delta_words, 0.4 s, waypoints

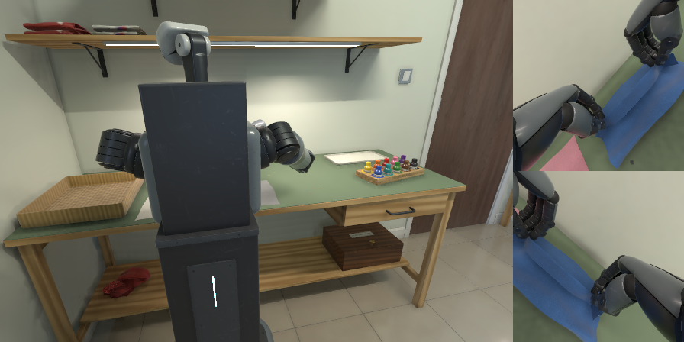R -39 445 1360, 0 100 -1, -26 1 97, 0, tips 17 38 123, 24 51 123, 6 47 125, -13 48 121. L -213 443 1327, 1 100 -1, -9 -1 -100, 0, tips 19 -46 123, 25 -60 123, 6 -50 125, -13 -51 121. Base. Camera 489, -1 36 93, 100 2 0

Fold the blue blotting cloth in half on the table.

R left 1 down 18 away 7 tipaway 0 open 1t504528486i499487494m500490495r500500500 L left 2 down 17 away 8 tipaway 0t503472485i499511495m500512494r500500500 B500500500
